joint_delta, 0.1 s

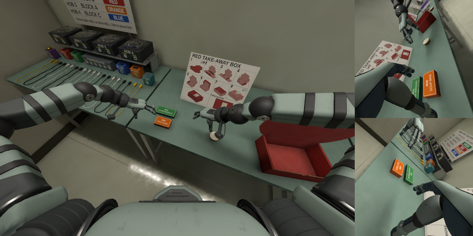R joints 135 46 39 130 25 10 -59, 445 -122 950, 7 4 -100, 71 70 8, 81, tips 13 -10 103, 20 89 104, 5 90 105, -9 33 56. L joints 115 54 56 99 28 -34 -107, 498 167 947, 4 -17 -98, -18 97 -18, 81, tips 13 11 103, 20 -89 104, 5 -89 106, -8 -34 56. Torso joints 708. Base. Head 0 54. Camera 128 2 1431, 59 0 -81, 0 -100 0

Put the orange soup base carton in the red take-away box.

R501504499501500500497500t500500500i500500500m500500500r500500500 L501499501502501502502500t500500500i500500500m500500500r500500500 B514542509
